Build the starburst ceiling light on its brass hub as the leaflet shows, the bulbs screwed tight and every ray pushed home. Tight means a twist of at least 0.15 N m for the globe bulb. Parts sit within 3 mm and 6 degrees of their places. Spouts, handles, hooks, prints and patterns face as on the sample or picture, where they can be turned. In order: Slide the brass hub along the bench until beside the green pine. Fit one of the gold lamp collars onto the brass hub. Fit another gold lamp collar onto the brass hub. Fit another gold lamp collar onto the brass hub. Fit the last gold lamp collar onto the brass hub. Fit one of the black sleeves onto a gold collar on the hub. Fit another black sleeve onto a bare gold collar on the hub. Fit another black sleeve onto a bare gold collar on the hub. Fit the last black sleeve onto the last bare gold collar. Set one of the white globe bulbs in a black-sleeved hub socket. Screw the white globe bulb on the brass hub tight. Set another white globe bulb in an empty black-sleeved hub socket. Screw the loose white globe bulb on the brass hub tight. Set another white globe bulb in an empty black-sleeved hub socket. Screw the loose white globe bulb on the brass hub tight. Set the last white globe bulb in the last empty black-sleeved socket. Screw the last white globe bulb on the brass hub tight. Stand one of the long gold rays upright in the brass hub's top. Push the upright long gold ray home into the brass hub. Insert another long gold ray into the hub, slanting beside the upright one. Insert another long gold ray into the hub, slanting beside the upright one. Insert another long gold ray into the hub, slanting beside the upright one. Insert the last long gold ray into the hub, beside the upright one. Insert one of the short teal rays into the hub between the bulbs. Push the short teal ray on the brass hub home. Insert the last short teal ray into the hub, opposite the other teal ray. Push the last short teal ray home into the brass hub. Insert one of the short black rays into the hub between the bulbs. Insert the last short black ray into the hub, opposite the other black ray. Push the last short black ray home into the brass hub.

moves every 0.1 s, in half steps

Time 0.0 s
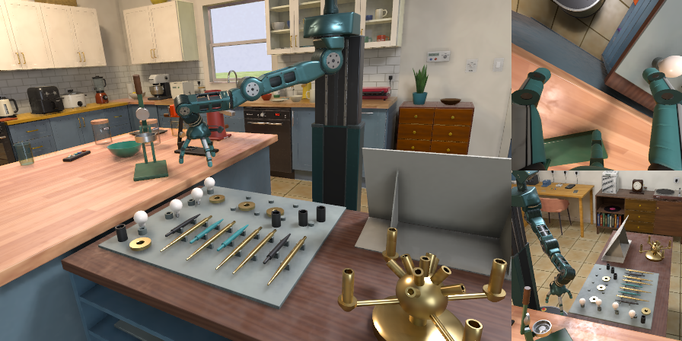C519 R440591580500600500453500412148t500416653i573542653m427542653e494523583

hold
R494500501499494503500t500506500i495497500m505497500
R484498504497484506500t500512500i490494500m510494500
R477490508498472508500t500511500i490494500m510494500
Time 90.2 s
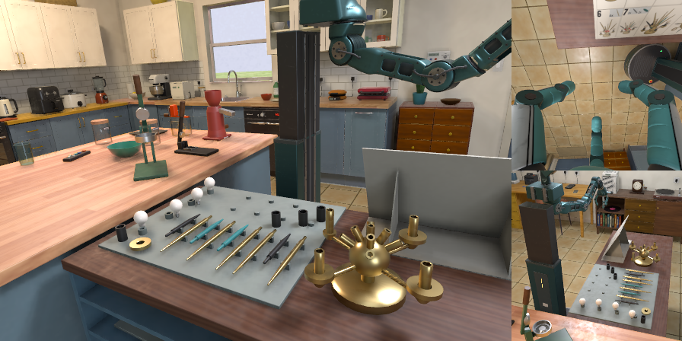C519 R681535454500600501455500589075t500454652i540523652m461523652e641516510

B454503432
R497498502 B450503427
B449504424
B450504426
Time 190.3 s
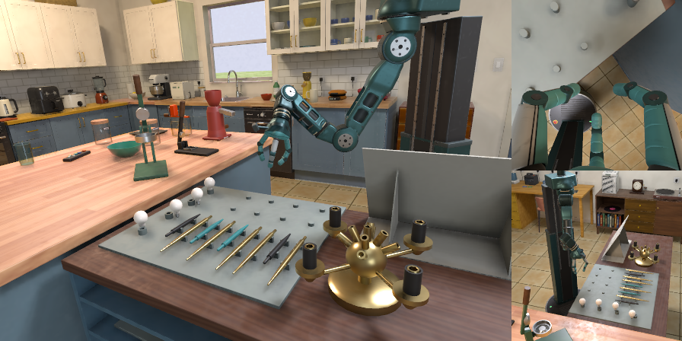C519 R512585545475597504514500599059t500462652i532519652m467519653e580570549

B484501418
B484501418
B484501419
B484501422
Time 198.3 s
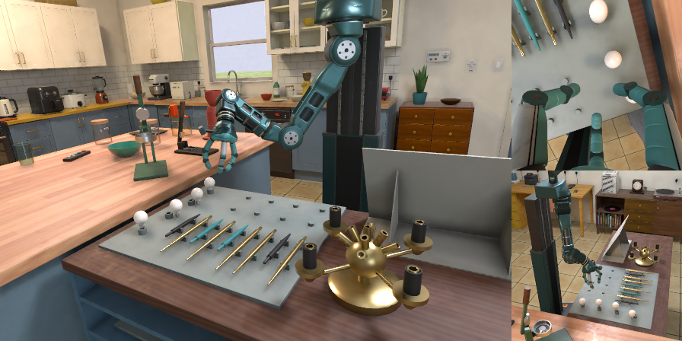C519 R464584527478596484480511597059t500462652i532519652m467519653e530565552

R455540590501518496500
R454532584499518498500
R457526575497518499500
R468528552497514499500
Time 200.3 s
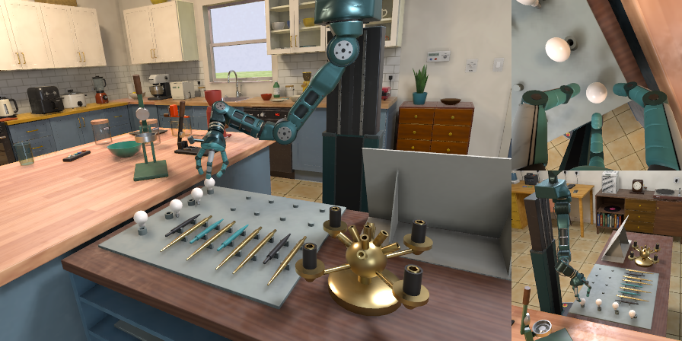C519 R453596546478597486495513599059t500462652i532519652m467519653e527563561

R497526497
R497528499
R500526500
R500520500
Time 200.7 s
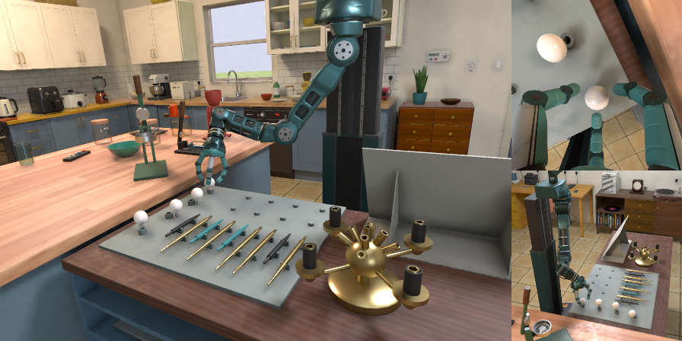C519 R452602545479597486495513599059t500462652i532519652m467519653e527563561

R500514500
R500508500
hold
hold
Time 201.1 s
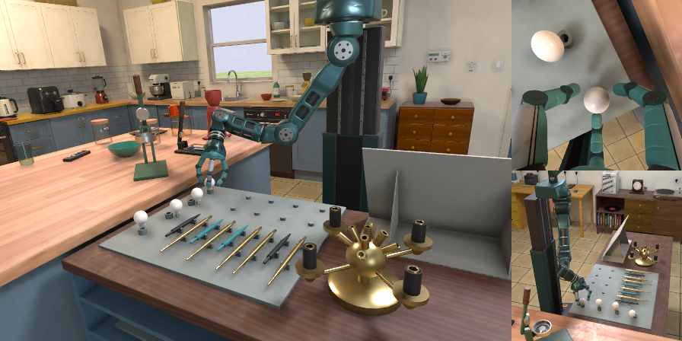C519 R452604545478597486495513599059t500462652i532519652m467519653e528564561

hold
Rt500504501i496498501m505497500
hold
Rt500504500i496498500m505497499
Rt500506500i495497500m505497500
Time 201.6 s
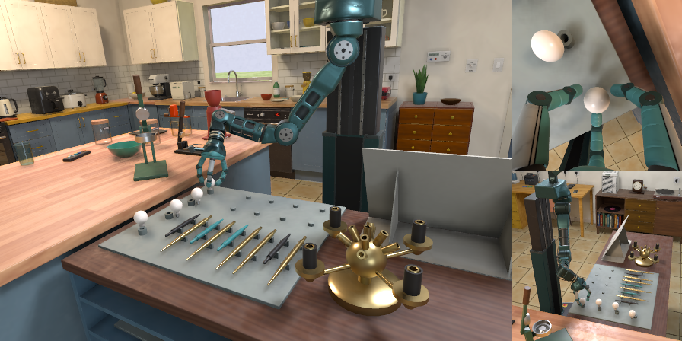C519 R452604545478597486495513599050t500466653i529517653m472516653e528564561

Ri495497500m505497500
Rt500505500i495497500
Rt500505500i495497500m505497500
Rt500505500i495497500m505497500
Rt500502499i498499499m502499499
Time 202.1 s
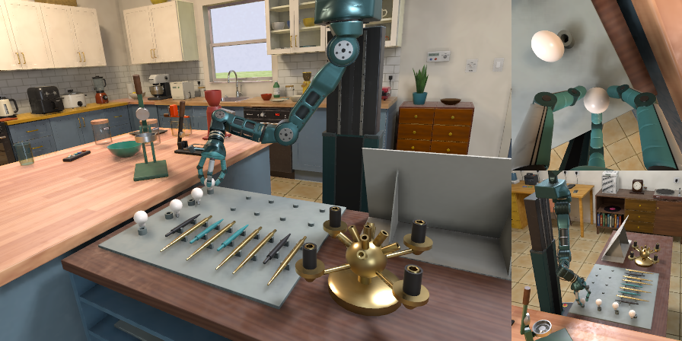C519 R452604545478597486495513599038t500473653i524514654m477513653e528564561

Rt500505498i492496497m507496497
Rt500510496i487493494m512493494
Rt500512495i485491493m514492493
hold
R500496500
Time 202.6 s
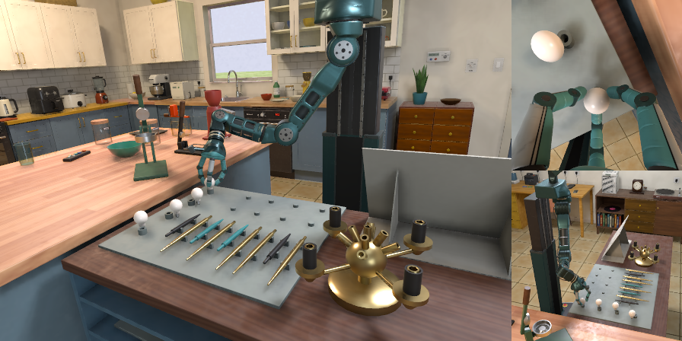C519 R452604545478597486495513599036t500474652i523513653m478513652e528564561

R500484500
R501468497
R508450487501498502500
R518438471499494503500
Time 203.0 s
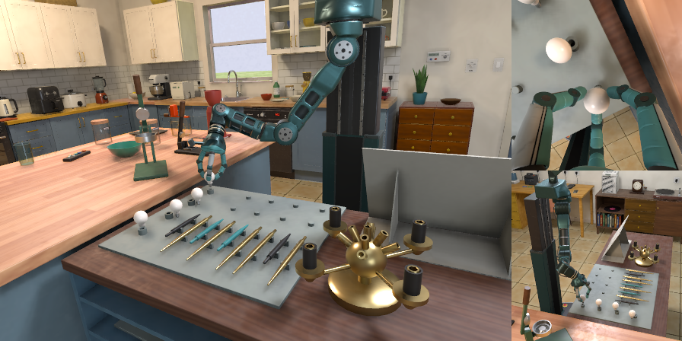C519 R453596544478596486494513599036t500474652i523513653m478513652e527563561

R535446445499486503500
R550460421496480501500
R562472411496478501500
R566478410497478503500
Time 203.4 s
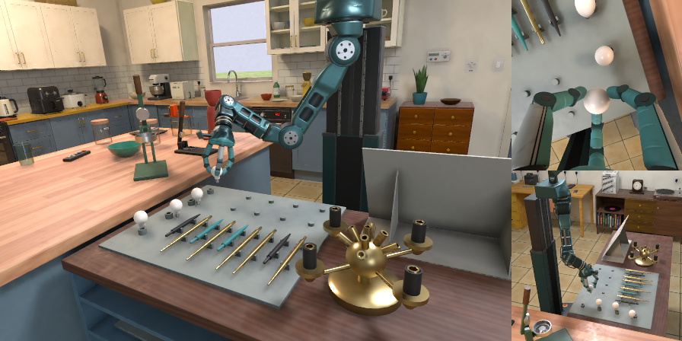C519 R464588527478596481480515597036t500474652i523513653m478513652e530566555

R566478410495478504500
R564474412492478502500
R565468414492480502500
R565466416492480502500
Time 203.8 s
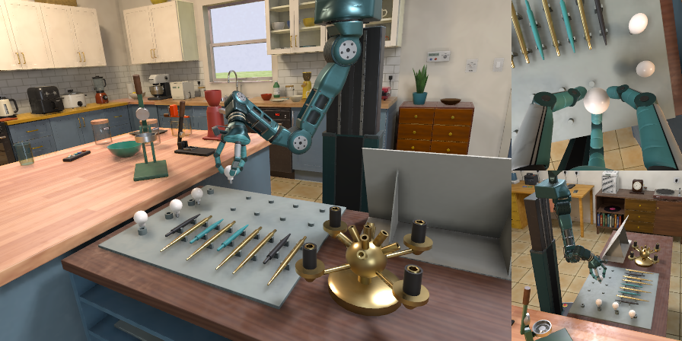C519 R478582508479594474465518592035t500474652i523513653m478513652e536569549

R564464417492480502500
R565464416494480500500
R566464418494478500500
R569464419494478500500
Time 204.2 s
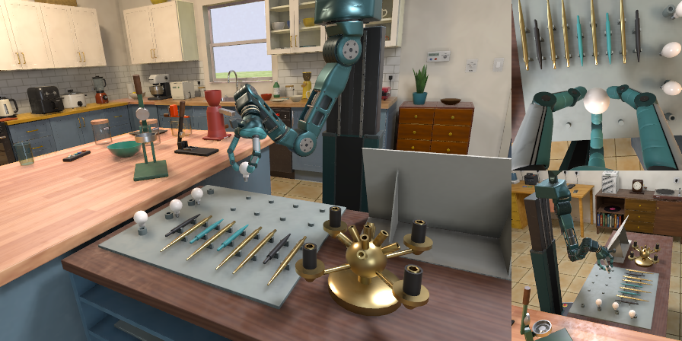C519 R492574491482593467452521585035t500474652i523513653m478513652e539570542

R572466422493478498500
R574470424495476497500
R576474423497476499500
R578476422497474499500
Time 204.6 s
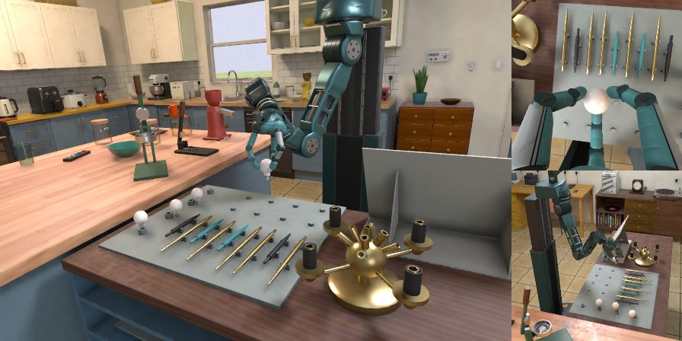C519 R508568474489592462438523575035t500474652i523513653m478513652e541569533

R581480424499474498500
R584484427499474498500
R584490427502472499500
R584494427502470499500
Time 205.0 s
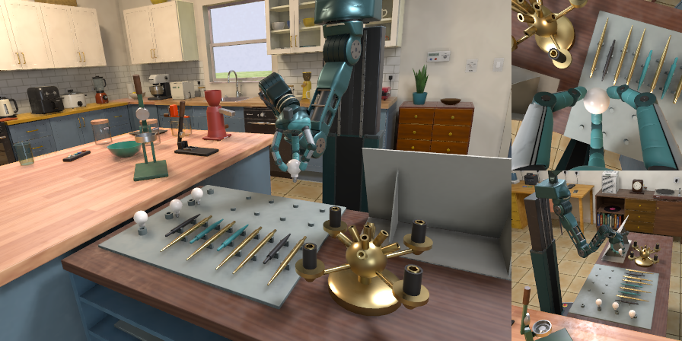C519 R526565458497592462425523562035t500474652i523513653m478513652e544567523

R584498427504470501500
R586502426504470501500
R586504426505468503500
R586506426505466503500
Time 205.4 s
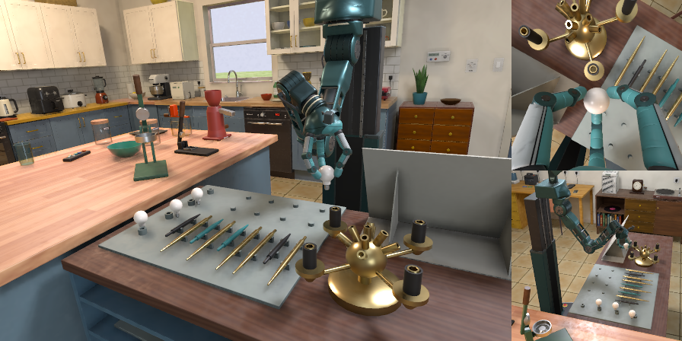C519 R544566443504594466412520544035t500474652i523513653m478513652e549563511

R585504424506466504500
R583502425506468504500
R582498423505468503500
R580492422505468503500
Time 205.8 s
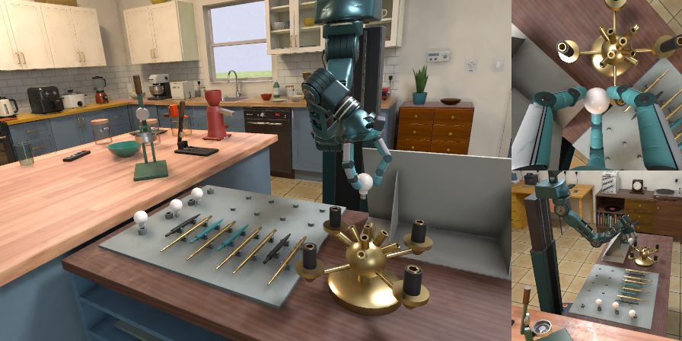C519 R562566427509596472404515522035t500474652i523513653m478513652e556555498

R583486425503468503500
R584484429501470502500
R581492438501472502500
R574504449501474502500
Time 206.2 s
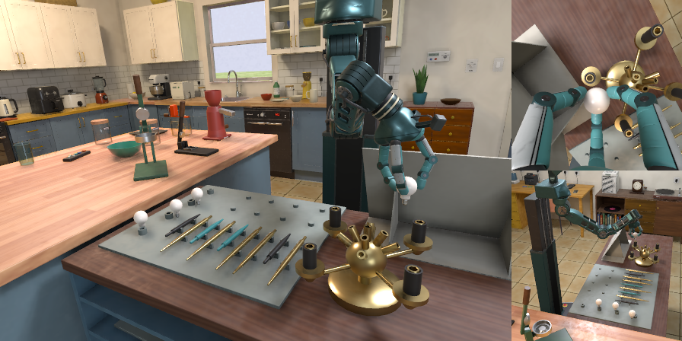C519 R580564412512597477401513501035t500474652i523513653m478513652e564543485

R550522467500484500500
R523534486500492500500
R504526499
hold
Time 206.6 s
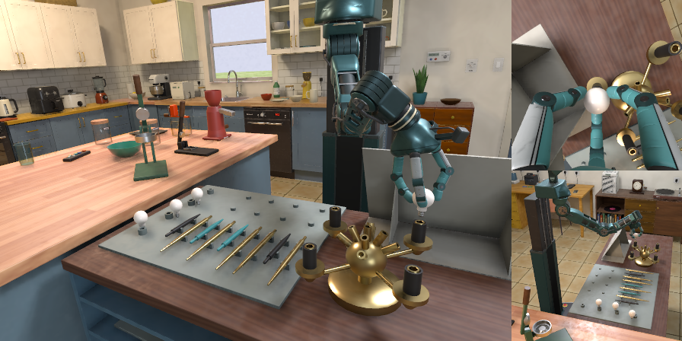C519 R585569410513597478401513495035t500474652i523513653m478513652e567540482

R498500501
hold
hold
R500506500
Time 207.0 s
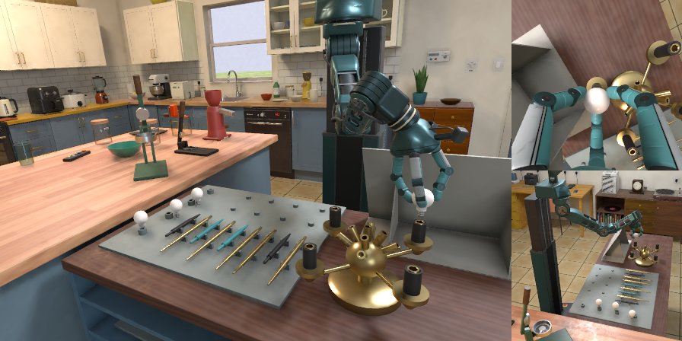C519 R585569409513597478401513495035t500474652i523513653m478513652e567540482

R498514501i486491493m513493495
R498518501
R500518500
R500518500
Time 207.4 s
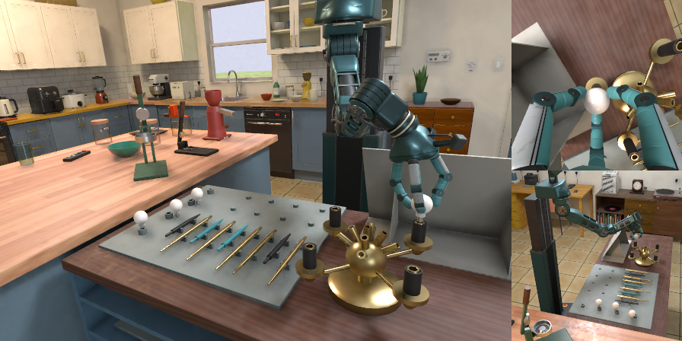C519 R585573409514597478401513495036t500474652i522513652m478513652e567541483

R500516500
R500510500
hold
hold
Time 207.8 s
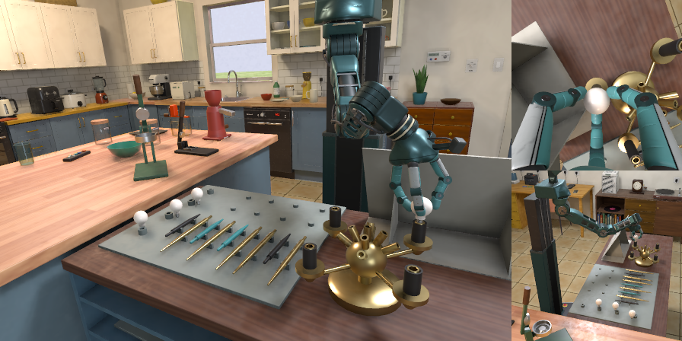C519 R584574409514596477401513495035t500474652i523513652m478513652e567542483

R502506499500540500500
R503506501500580500500
R504506501500598500500
R504506501500598500500
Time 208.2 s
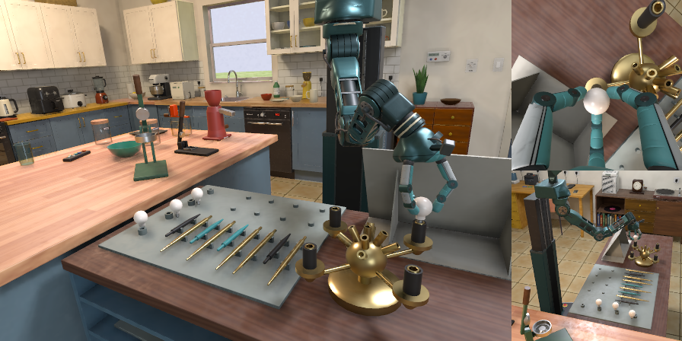C519 R585574409500597474412513546035t500474652i523513652m478513652e572550490

R504506499500598500500
R504506499500598500500
R504506499500598500500i486491493
R504506499498592501500i486491493
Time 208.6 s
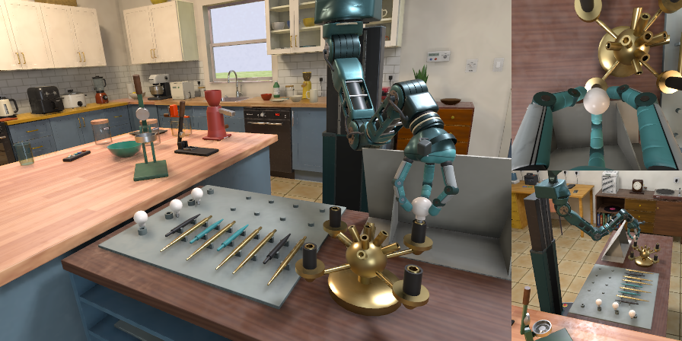C519 R585574409484597480463513592035t500474652i523513652m478513652e581555494

R501504497498560501500i486491493
R502504499i486491494
R500504500500506500500i486490494
Ri486490494
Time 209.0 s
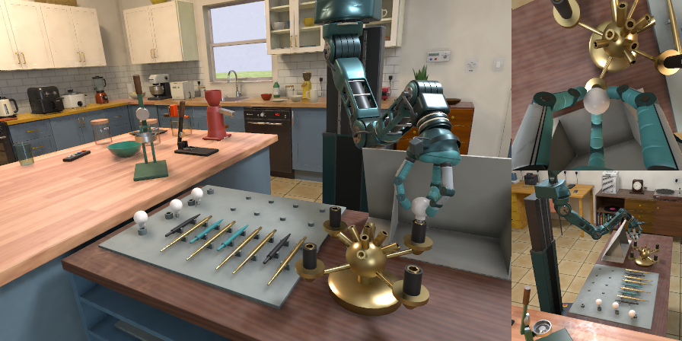C519 R585574409480596482480514597035t500474652i523513652m478513652e585554493

Ri486490493
Rt500508497i490493495m510494496
Rt500503499i496497499m503498499
Rt500499500i501500500m499500500
Rt500499500m499501500
Rt500498500i501501500m499501500
R500504500t500498500i502501500m498501500
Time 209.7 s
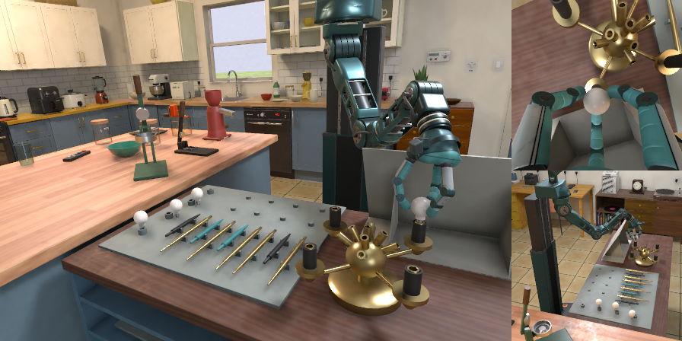C519 R585575409480596483480513597040t500471652i524514652m477514652e585554494

R500500500502492499500t500495500i505503500m494503500
R500494500512460498500t500495500i505503500m494503500
R497490499523426499500
R497492497527406500500
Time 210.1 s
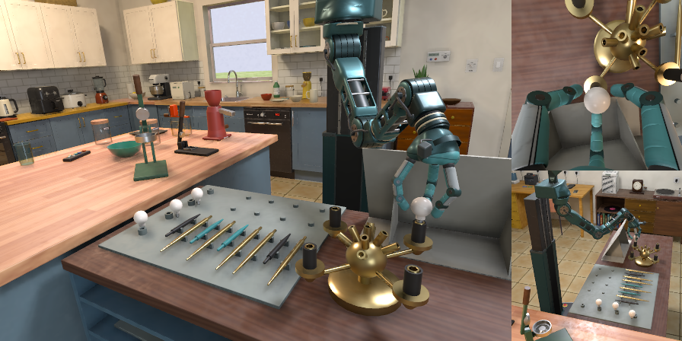C519 R585574410484598486455505589051t500466652i529517652m471517652e581551490

R496496495526400502500
R499498496523400507500
R501498497520402510500
R502498499519402513500
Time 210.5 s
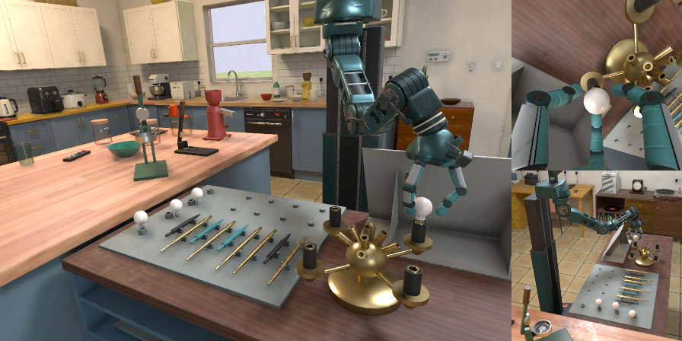C519 R585574409487599493411491545052t500466652i530517652m470517652e577539481

R502498499516400516500
R503500501511400520500
R503500501507408521500
R503500501504442513500
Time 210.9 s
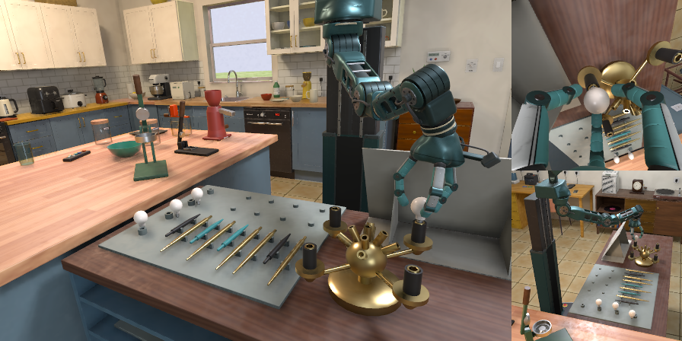C519 R585574409478597490409476467052t500466652i530517652m470517652e579525474

R503498501501478504500
hold
R498500501500500500500
Rt500502500i498499500m502499500
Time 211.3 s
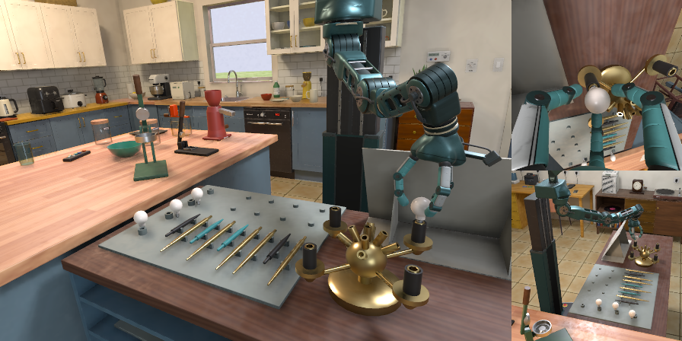C519 R585574409477597489413475458052t500466652i530517652m470517652e580524474

R499500498t500504500i496498500m504498500
Rt500504500i496498500m504498500
Rt500504500i496498500m504498500
Rt500504500i496498500m504498500
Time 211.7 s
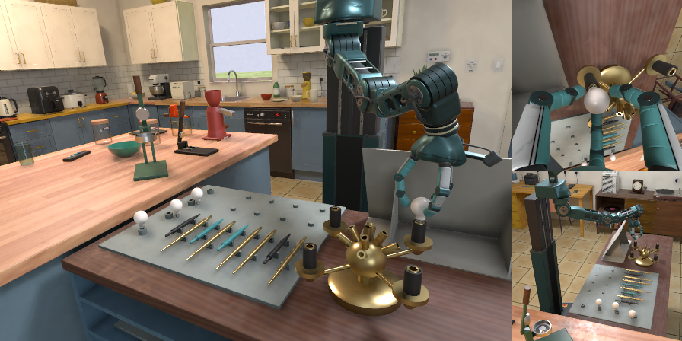C519 R585574409477597489413474458043t500470652i526515652m474515652e580523474

Rt500504500i496498500m504498500
Rt500504500i496498500m501500500
Rt500501500i499499499m502499499
R500500500500508500500t500504498i494496497m507496497
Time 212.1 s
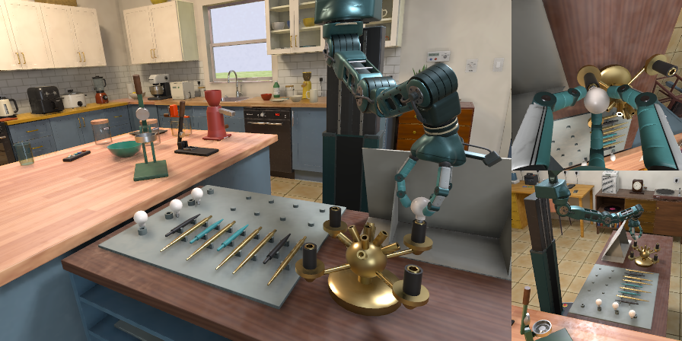C519 R585574409477597489413474458039t500473653i524514653m476514653e580523474

R499500498500542500500t500507497i490494495m511493495
R499500496500578500500
R501500496500596500500i491495497
R498500494500600500500
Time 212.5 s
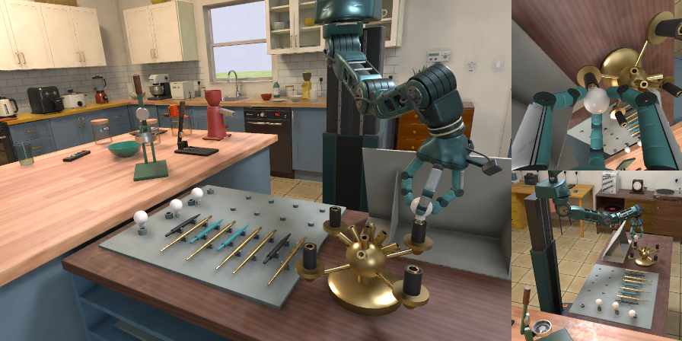C519 R585574409474597501403474501037t500474652i523513652m477513652e580525474

R498500494498600501500t500508497i489494496m512493495
R496500495498600501500t500509497i488493495m513492495
R496500495500600500500t500510496m514492494
R496500495500600500500
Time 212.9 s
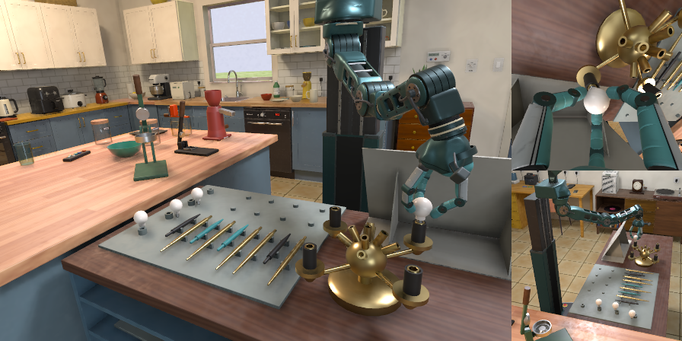C519 R585574409483597520435474572036t500474652i522513652m477513652e580526475

R494500496498600501500
R495500497498594501500i487493495
R495500497500560500500
hold
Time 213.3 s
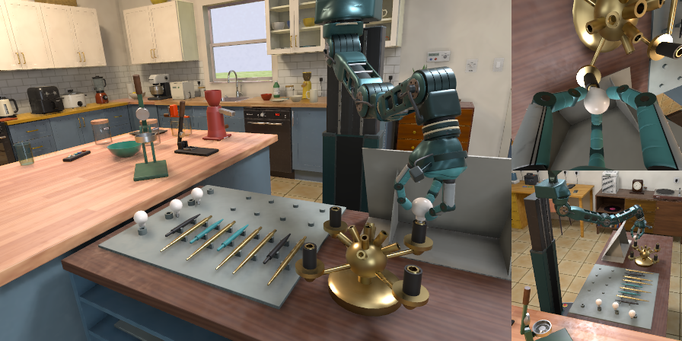C519 R585574408496597525482474595036t500474652i522513652m477514652e581527475

hold
hold
Rt500505499i494496498m507496498
R498498501t500499500i499500500m501500500
Ri501500500m499500500
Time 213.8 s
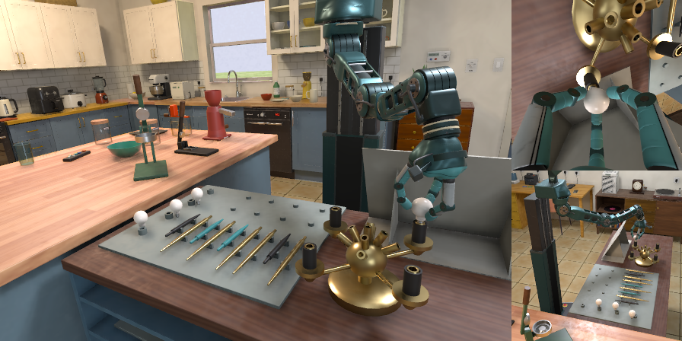C519 R584574408495597525482475595038t500473652i523513652m475514653e581527475

Rt500499500i501501500m499501500
Rt500498500i502501500m499501500
R501500502500494500500t500497500i503501500m499501500
R503502503500460500500t500495500i506503500m496502499
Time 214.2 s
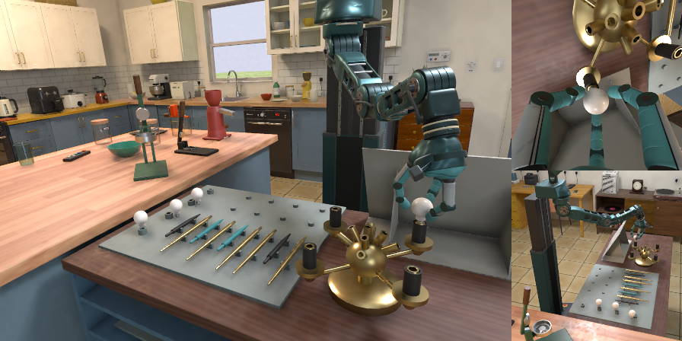C519 R584574408494597525477475594044t500470652i525515652m473516653e581527475

R503502503500422500500t500495500m496502499
R505502503500402500500i504502500
R505500503500400500500m499501500
R503500503502400499500
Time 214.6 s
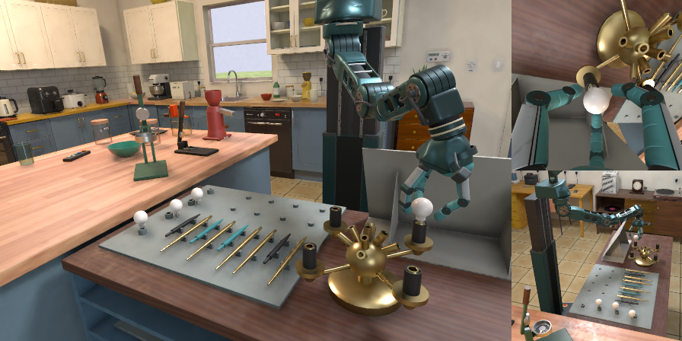C519 R585574409479597515423474558053t500466652i530517652m470517652e580527475

R501500504502400499500
R501500502500400500500
R499500503500400500500
R497498503500400500500
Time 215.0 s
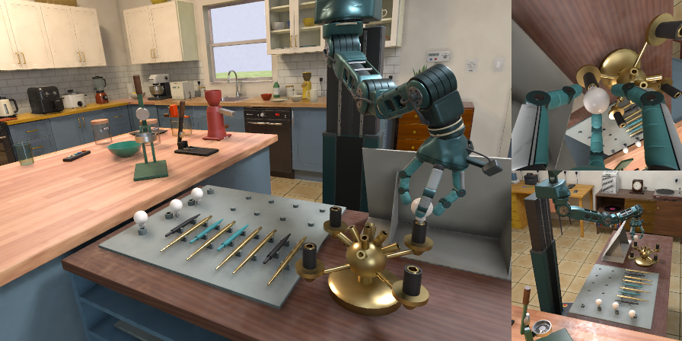C519 R585574409474596497404474491053t500466652i530517652m470517652e580525474

R499500503502406499500
R501500502502440499500
R501498502500478500500
R500500500
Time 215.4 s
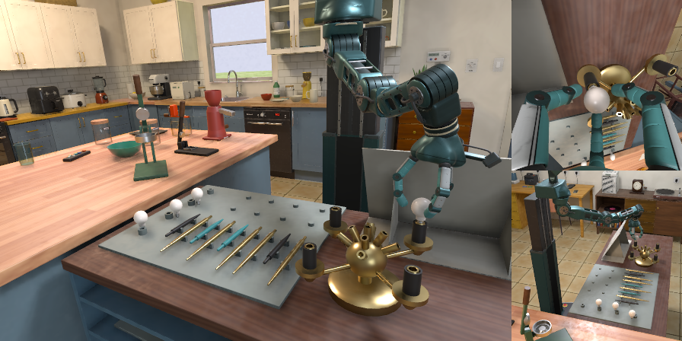C519 R585574409476597489413474458053t500466652i530517652m470517652e580523473

R500500500500500500500
hold
Rt500502500i498499500m502499500
Rt500504500i496497500m504498500
hold
